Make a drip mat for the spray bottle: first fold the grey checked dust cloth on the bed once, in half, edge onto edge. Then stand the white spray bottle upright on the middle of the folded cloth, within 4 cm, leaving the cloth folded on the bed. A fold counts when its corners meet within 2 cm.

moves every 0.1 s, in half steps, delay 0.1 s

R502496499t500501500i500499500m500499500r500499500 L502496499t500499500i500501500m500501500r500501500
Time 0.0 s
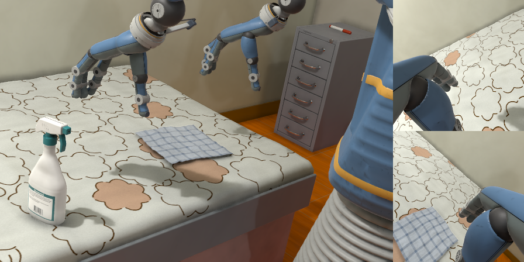C523 R551647706500600500414500551153t526483696i537667699m507668700r478668694e610475688 L468645620500600500586500449153t526517696i537333699m507332700r478331694e537481572

R500502500t500509502i500491501m500491500r500491500 L503500503t500491502i500509501m500509500r500509500
R497512503500502500500t500511502i500488501m500488500r500488500 L506504510500502500500t500489501i500512501m500512500r500512500
R494532511500506500500t500516501i500486501m500488500r500488500 L516514528500508500500t500484501i500514500m500512500r500512500
R488554518500510500500i500488500m500488500r500488500 L523526547500512500500t500488500i500512500m500512500r500512500
R481578527500514500500t500509500i500489500m500488500r500488500 L532538569500518500500t500488500i500512500m500512500r500512500
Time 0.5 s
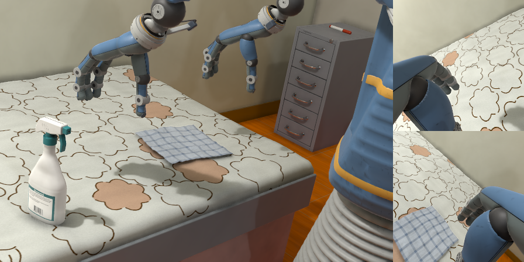C523 R550650707500600500415500553129t527498699i537652700m507655700r478655694e609477688 L470646622500600500585500447129t527502698i537349700m507345700r478345694e537482573

R475598534501516502500t500511500i500489500m500488500r500488500 L540548587501522502500t500488500i500513500m500512500r500512500
R471612540501518502500t500511500i500489500m500488500r500488500 L546556598501526502500t500488500i500512500m500512500r500512500
R471618540503520501500t500510500i500489500m500488500r500488500 L549558605501526502500t500489500i500512500m500512500r500512500
R471618540503518503500t500509500i500489500m500488500r500488500 L552558606503528501500t500490500i500512500m500512500r500512500
R473616535503518503500t500509500i500488500m500488500r500488500 L553560608503528501500t500491500i500512500m500512500r500512500
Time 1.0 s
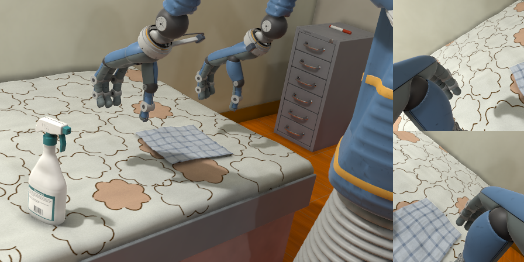C523 R544672715502600499422502563095t527513698i537634700m507635700r478635694e598497691 L477658641500600499575499434091t527484698i537368700m507365700r478365694e536492581

R478608531503514503500t500509500i500488500m500488500r500488500 L552560606503528501500t500491500i500512500m500512500r500512500
R483596522503512503500t500509500i500488500m500488500r500488500 L550560607503528501500t500491500i500512500m500512500r500512500
R489576515503508503500t500509500i500487500m500488500r500488500 L550558607503526501500t500491500i500512500m500512500r500512500
R496552506t500510500i500494500m500489500r500490500 L550558607504528500500t500491500i500505500m500511500r500510500
R499530503t500510500i500494500m500495500r500495500 L550560607504526500500t500490500i500504500m500505500r500505500
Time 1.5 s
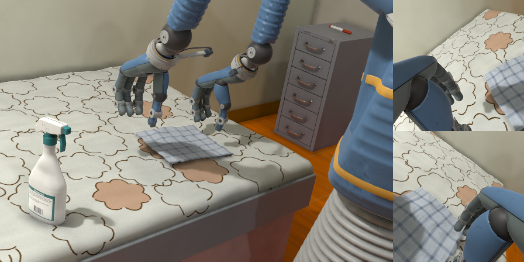C523 R540693720501600499428502569061t527527698i537614700m507616700r478616694e591519691 L488671664501600498560498420058t527470698i537388700m507385700r478384694e536508591

Rt500510500m500497500r500497500 L549560605505528502500t500501500i500501500m499500500r500503500
Rt500505499i500494499m500497499 L548562601505526502500t500495499i500506499m500502499
Rt500503500i500499500m500499500 L546564596505524502500t500497500i500501500m500502500
Rt500505499i500497500m500498500 L538566582505520502500t500492499i500503500m500502500
Rt501512498i500495499m500497500 L532566567505516502500t501485497i500506499m500504499
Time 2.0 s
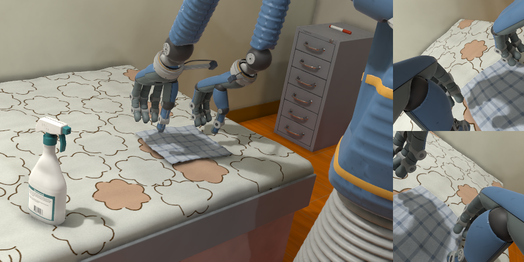C523 R540696720500600500428500570046t527538698i537609700m507610699r478611694e590524691 L497685686501600497543497410046t527462698i537392699m507390699r478389694e536528597

Rt500501500i500501500m500501500 L521558541505510502500t500498500i500501500m500501500
R501496497m500502500 L511544521507506501500t499503501i500496500m500499500
Rt499494501m500502500 L504526505t499507502i500494501m500498501
Ri500502500
hold
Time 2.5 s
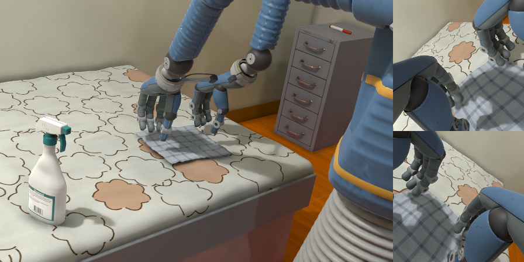C523 R540696720500600500428500570044t527540698i537609700m507610699r478611694e590524691 L500696694500600499537499407044t526460698i537390700m507390699r478389694e537544598

hold
hold
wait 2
R501494497 L501494497
L501492497
R501492497
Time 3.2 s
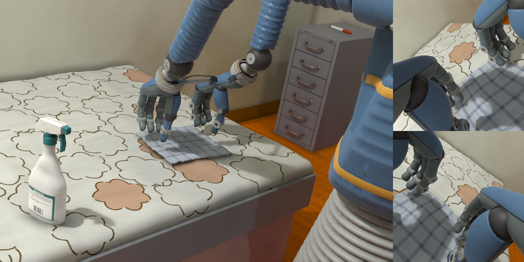C523 R540696720500600500428500570045t526539698i537610700m507610699r478611694e590524691 L500696694500600500537500407044t526460698i537390700m507390700r478389694e536545598

hold
L504496498
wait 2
R501506497 L501504497
R501514497 L501514497
R501530497 L503528497
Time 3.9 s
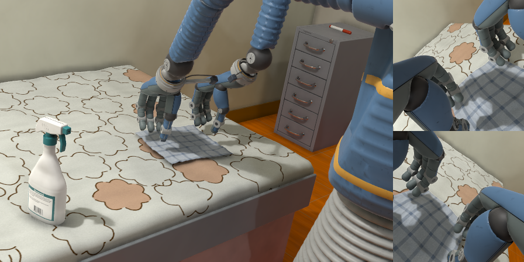C523 R540696720500600500428500570045t526539698i537610700m507610699r478611694e590523691 L500696694500600500537500407044t526460698i537390700m507390700r478389694e536545598

R501538497 L503538497
R503538497 L503536497
R502530499 L503530497501500502500
R504522498 L502522499
R502516499 L502516499
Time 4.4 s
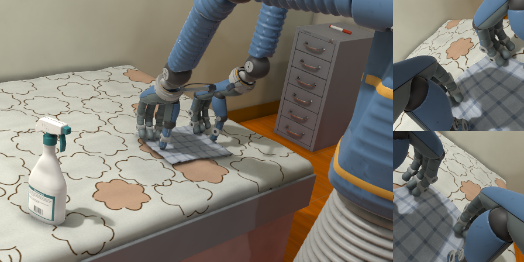C523 R540703720500600500428501570045t526539698i537610700m507610699r478611694e589531691 L501703694501600500537499407044t526460698i537390700m507390700r478389694e537552597

R501510497 L502510499
hold
hold
hold
Rt500505500i500496500m500496500r500495500 Lt500494500i500504500m500505500r500505500
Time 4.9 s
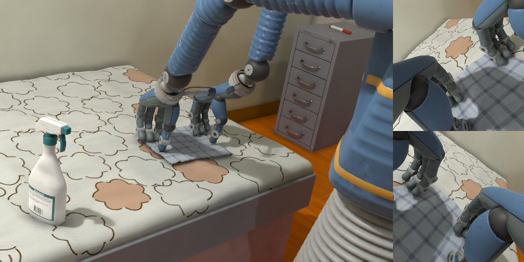C523 R540705720500600500428500570045t526539698i537610699m507610699r478611694e589533692 L500705694500600500537500407044t526460698i537390700m507390700r478389694e537555597

hold
Ri500496500m500496500r500495500 Li500505500m500505500r500505500
Rt501506500i500496500m500496500r500495500 Lt500494500i500505500m500505500r500505500
Ri500496500m500496500r500495500 Lt500494500i500505500m500505500r500505500
Rt501506500i500495500m500496500r500495500 Lt500494500i500506500m500505500r500505500
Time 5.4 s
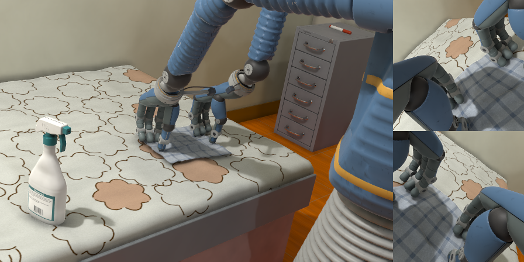C523 R540705720500600499428501570038t526541698i537606700m507605699r478604694e589533692 L500705694500600500537500407034t526456699i537395700m507397700r478396694e537555597

Rt501507499i500495500m500496500r500495500 Lt500492499i500506500m500505500r500505500
Rt501507499i500495500m500496500r500495500 Lt500492499i500506500m500505500r500505500
Rt500507500i500494500m500496501r500495500 Lt500493500i500507500m500505500r500505500
Ri500494500m500496500r500495500 Lt500495500i500507500m500505500r500505500
Rt500505500i500494500m500495500r500495500 Lt500495500i500502499m500505500r500505500
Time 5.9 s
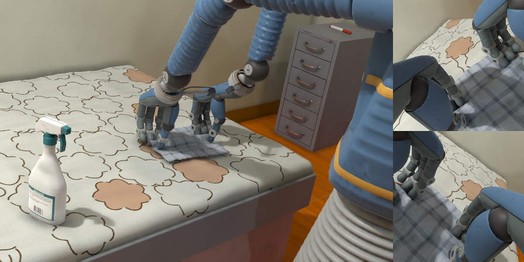C523 R539705720500600500428500570024t527548698i537600700m507598700r478596694e589533692 L500705694500600500537500407018t526448698i537403701m507405700r478404694e537555597

Rt500506500i500493500m500494500r500495500 Lt500494499m500506500r500505500
Rt500507499i500493499r500495500 Lt500494499m500506499r500505500
Rt500506500i500492499m500495500r500495500 Lt500494500m500506500r500505500
Rt500506500i500493500m500494500r500495500 Lm500505500r500505500
Rt500505500i500495500r500495500 Lt500494499m500505500r500505500
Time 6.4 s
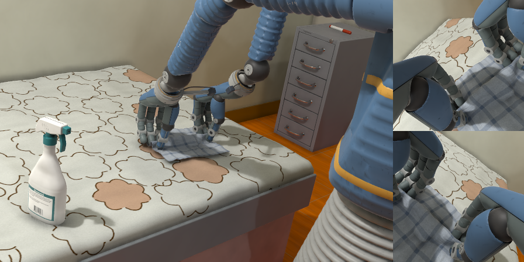C523 R539705720500600500428500570009t527555698i537590700m507591700r478588694e589533692 L500705694500600499537499407008t527443699i537404699m507414700r478412694e537555597

Rt500507500i500494500m500495500r500495500 Lt500492499m500506500r500505500
Rt500508499i500493499m500494499r500495500 Lt500492499r500505500
Rt500509499i500493500m500494500
Rt500510499 L505504496t499492499m500501499
Rt500510499 Lt499493499
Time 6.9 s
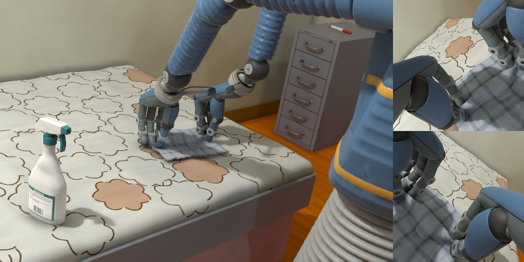C523 R540705720500600499428501570000t526559700i537583701m507582700r478581694e589532692 L500705694500600500537500407000t527437699i537404699m507419700r478419694e537555598

Rt500510497i500495498m500498499 Lt500489496i500505499m500504498r500498500
Rt502522493i499490496m500495498 Lt501480492i500511497m501507497r500499500
Rt503531489i499484494m500493496 Lt502473489i499515495m501510495
Rt503536487i499484493m501493496
hold
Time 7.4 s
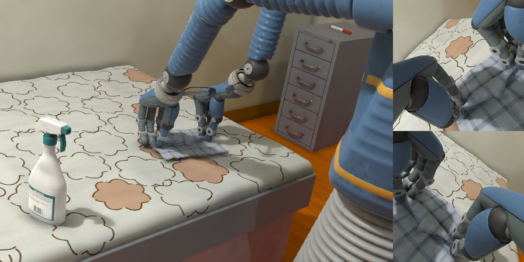C523 R539705720501600499428501570000t526559700i538580700m507578698r478581694e589532692 L500705694500600500537500407000t528432697i537408699m507418700r478418694e537555598

Li500511496
Lt502475490
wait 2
R502498499 L506494498
R501488497 L506484498
R498472496 L506470500
R496456495 L507452501
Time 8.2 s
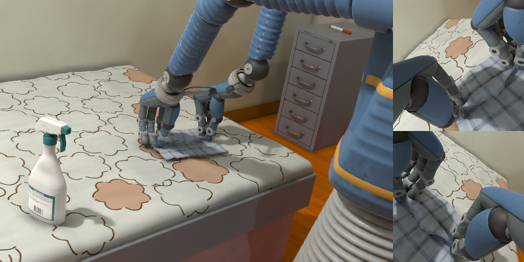C523 R539704720500600499428501570000t527559700i538580700m508578698r478581694e589532692 L501705694500600500537500407000t528432697i537408699m506418700r478418694e538554598

R496442495 L507440501
R496434495 L507434501
R498430496 L504430500
R499424498 L504424500
R499424498 L504422498
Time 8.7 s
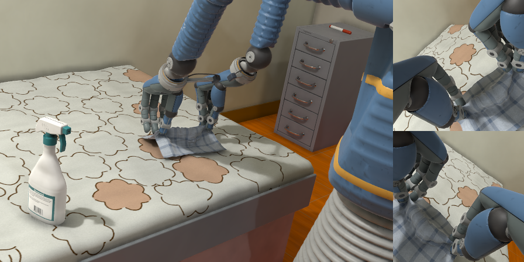C523 R539693719500600500428500570000t527559700i538580700m508578698r478581694e590522689 L502693694499600500537501407000t528432697i537408699m506418700r478418694e538542599

R502428499 L504426498
R501442497 L502440499
R500458500 L502458499
R499476498 L502476499
hold
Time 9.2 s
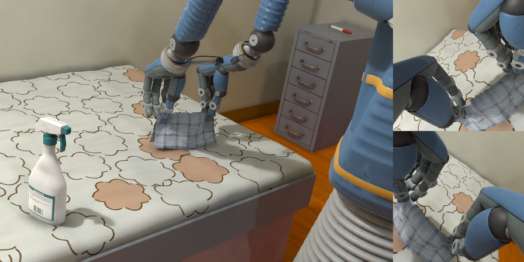C523 R539680719500600500428500570000t527559700i538580700m508578698r478581694e592509687 L502680695499600500537500407000t528432697i537408699m506418700r478418694e538529599

hold
hold
R502496499
hold
L501496497
